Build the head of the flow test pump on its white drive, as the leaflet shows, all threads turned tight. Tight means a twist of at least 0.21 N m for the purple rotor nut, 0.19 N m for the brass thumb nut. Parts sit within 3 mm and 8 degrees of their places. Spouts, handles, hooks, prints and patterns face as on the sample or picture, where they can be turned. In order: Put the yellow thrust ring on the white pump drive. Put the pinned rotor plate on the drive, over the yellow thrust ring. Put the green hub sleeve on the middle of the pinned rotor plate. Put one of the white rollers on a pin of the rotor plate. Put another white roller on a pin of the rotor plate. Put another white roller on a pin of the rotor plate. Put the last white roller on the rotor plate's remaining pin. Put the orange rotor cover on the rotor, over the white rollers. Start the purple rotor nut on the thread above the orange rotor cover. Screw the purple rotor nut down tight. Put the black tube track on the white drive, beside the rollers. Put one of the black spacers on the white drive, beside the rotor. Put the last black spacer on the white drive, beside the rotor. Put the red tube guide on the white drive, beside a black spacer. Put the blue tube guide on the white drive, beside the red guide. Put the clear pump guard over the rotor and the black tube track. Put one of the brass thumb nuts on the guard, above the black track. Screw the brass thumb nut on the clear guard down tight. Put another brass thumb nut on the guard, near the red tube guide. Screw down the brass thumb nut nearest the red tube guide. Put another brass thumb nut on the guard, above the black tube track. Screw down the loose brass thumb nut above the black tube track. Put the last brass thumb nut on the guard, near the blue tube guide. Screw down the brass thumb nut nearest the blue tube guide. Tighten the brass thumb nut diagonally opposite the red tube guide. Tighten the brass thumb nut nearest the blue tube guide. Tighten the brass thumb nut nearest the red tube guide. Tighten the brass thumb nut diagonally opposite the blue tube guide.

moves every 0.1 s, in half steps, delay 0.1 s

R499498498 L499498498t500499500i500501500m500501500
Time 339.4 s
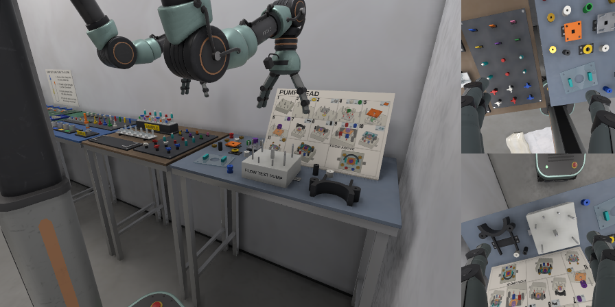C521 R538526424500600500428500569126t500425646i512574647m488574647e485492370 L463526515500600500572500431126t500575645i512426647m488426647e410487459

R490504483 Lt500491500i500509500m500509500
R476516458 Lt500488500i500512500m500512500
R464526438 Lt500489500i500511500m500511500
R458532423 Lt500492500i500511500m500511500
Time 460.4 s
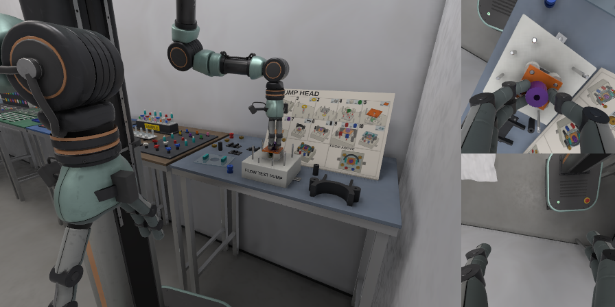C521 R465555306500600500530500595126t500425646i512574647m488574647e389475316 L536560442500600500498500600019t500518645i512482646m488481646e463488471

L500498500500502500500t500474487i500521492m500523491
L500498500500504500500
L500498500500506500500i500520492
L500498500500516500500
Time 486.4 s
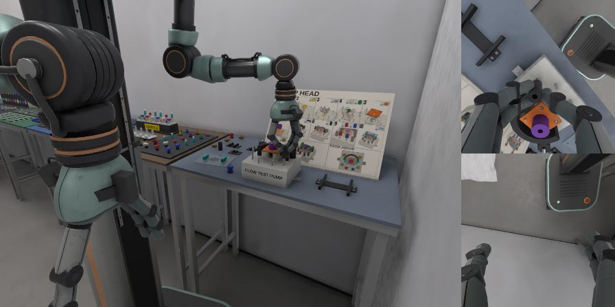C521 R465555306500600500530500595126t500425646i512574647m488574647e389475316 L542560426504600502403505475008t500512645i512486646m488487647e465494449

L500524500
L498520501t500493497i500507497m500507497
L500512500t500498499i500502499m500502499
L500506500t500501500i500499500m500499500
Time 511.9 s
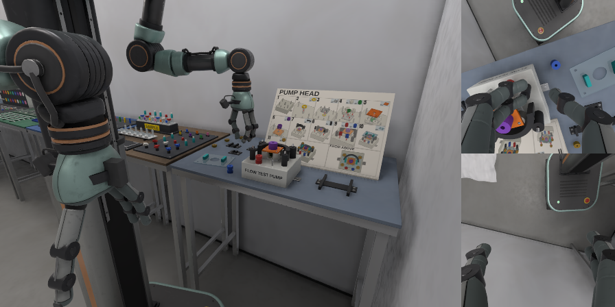C521 R458555314500600500523500597126t500425646i512574647m488574647e382475320 L508555442501600500444500583029t500524646i512478647m488477646e431488463

L468560521500536500500
L471566521500534500500
L473560518500530500500
L478546515500524500500
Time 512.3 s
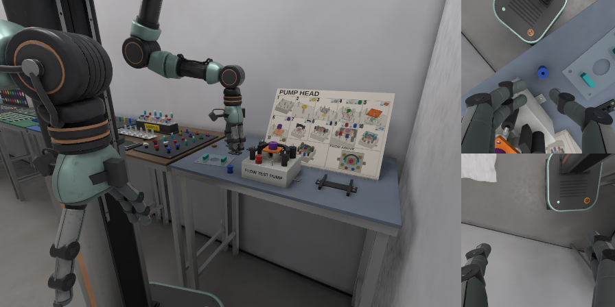C521 R458555314500600500523500597126t500425646i512574647m488574647e382475320 L501568446500600500467500594029t500524646i512478647m488477646e428487466

L487526510500514500500
hold
hold
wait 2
L501510497
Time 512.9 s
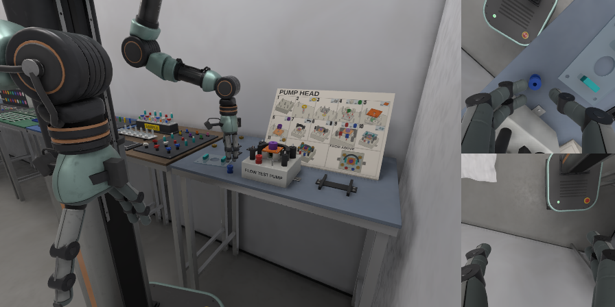C521 R458555314500600500523500597126t500425646i512574647m488574647e382475320 L499573447500600500476500597029t500524646i512478647m488477646e428486466

L501522495
L502528496
L501530497
L501528497
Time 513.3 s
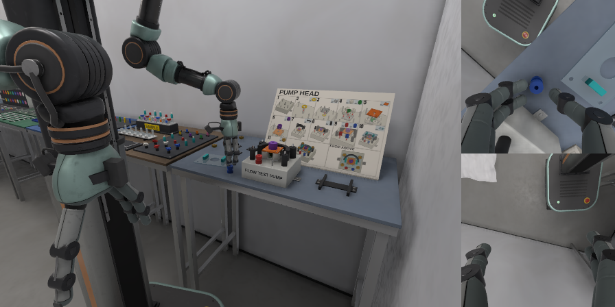C521 R458555314500600500523500597126t500425646i512574647m488574647e382475320 L499578447500600500476500597029t500524646i512478647m488477646e429488464

L500522500t500495500i500504500m500504500
L501512502t500488500i500511500m500512500
Lt500497499i500503500m500502500
L500500500t500497500i500503500m500502500
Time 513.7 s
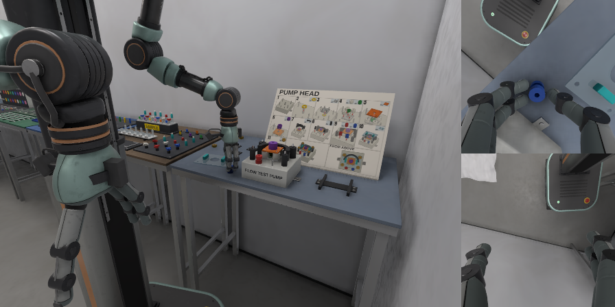C521 R458555314500600500523500597126t500425646i512574647m488574647e382475320 L499582447500600500476500597016t500516646i512483647m488483647e431488463

L500500500t500498500i500501500m500501500
Lt500493499i500505499m500505499
Lt500497500i500504500m500503500
Lt500498499i500502499m500501499
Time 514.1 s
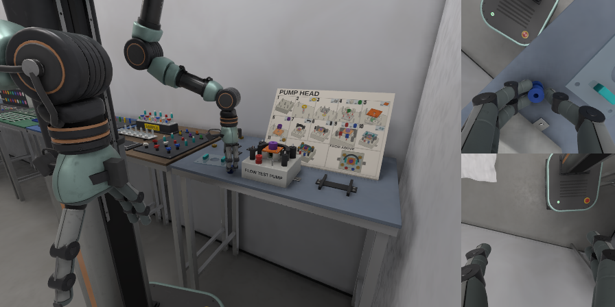C521 R458555314500600500523500597126t500425646i512574647m488574647e382475320 L499582447500600500476500597013t500515646i512485647m488484647e431488463

Lt500494497i500504498m500504498
L500496500t500490496i500507497m500507498
L502480499t500489496i500508497m500508498
L507460496t500490496i500508497
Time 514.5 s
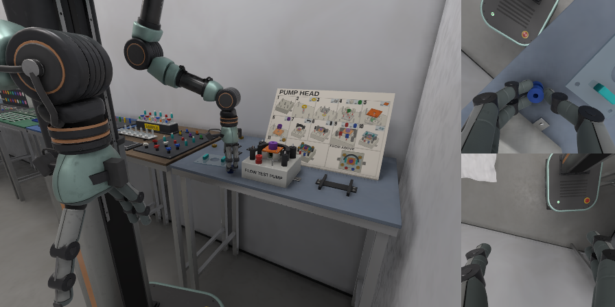C521 R458555314500600500523500597126t500425646i512574647m488574647e382475320 L500581446500600500476500597011t500513645i512485646m488485646e430488464

L521436488498496501500i500509497m500508497
L535416480498492501500
L543408475500490500500
L548410470500490500500
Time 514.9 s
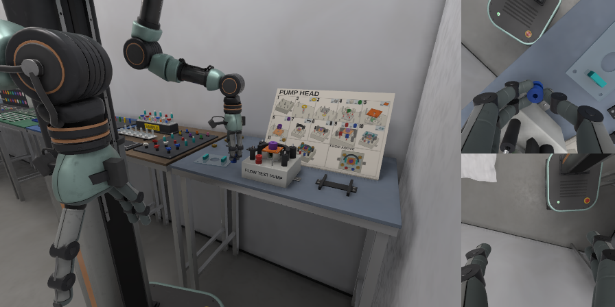C521 R458555314500600500523500597126t500425646i512574647m488574647e382475320 L505566443500600500472501596011t500513645i512486646m488485646e431489463

L558416464501486502500
L568428458501484502500
L580458451500482500500
L587490447500482500500
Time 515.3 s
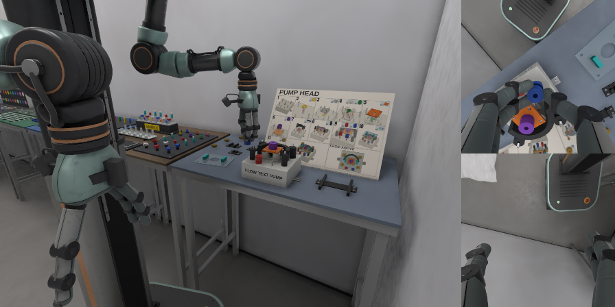C521 R458555314500600500523500597126t500425646i512574647m488574647e382475320 L518550435500600500462500592011t500513645i512486646m488485646e444494452

L572526456500484500500
L553550467500488500500
L527554482
L509542495499498498500
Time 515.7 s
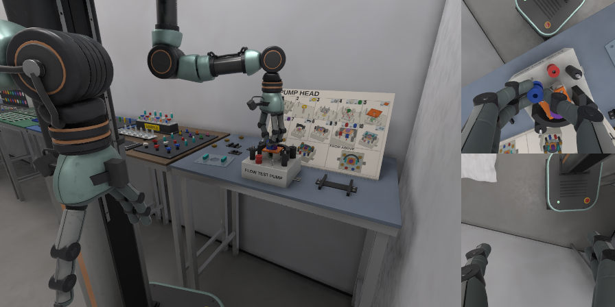C521 R459555314500600500523500597126t500425646i512574647m488574647e382475320 L533557426499600500452500588011t500513645i512486646m488485646e456496444

L499524503
hold
L498500501
hold
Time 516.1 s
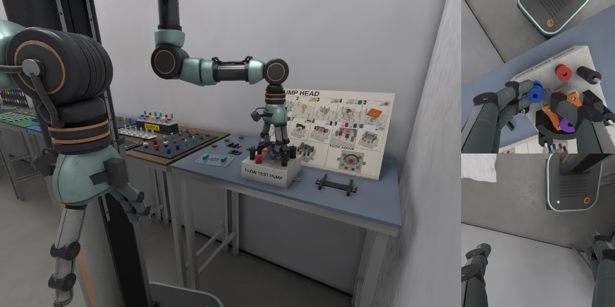C521 R458555314500600500523500597126t500425646i512574647m488574647e382475320 L533561426500600500452500587011t500513645i512486646m488485646e456496445

hold
hold
L498500501
L498504501
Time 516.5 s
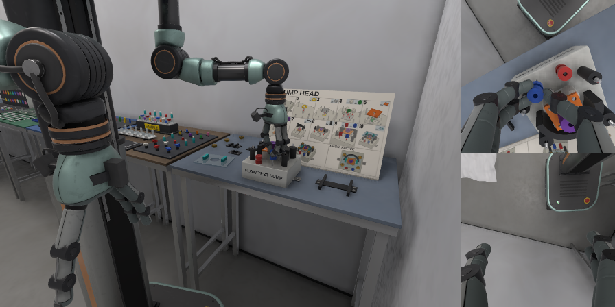C521 R458555314500600500523500597126t500425646i512574647m488574647e382475320 L533561426500600500452500588011t500513645i512486646m488485646e456496445

L498506501
L500504500
L500504500
hold
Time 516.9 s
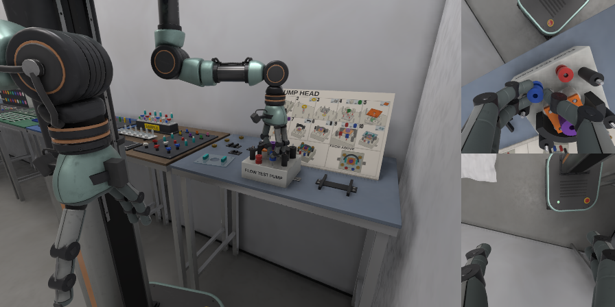C521 R458555314500600500523500597126t500425646i512574647m488574647e382475320 L533563426500600500452500588011t500513645i512486646m488485646e457496444

hold
hold
L498508501
L498516501
L499518503
